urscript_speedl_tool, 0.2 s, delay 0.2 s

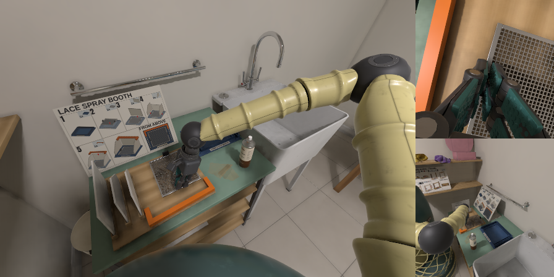R -103 556 344, -26 95 -15, -50 0 87, 6. Base. Camera 599, 0 68 73, 100 0 0

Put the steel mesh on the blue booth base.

speedl(in_tool([-0.023, 0.090, -0.199, -0.21, -0.15, 0.87]), a=5)
rq_move(255)
set_base([0.000, 0.000, 0.00])
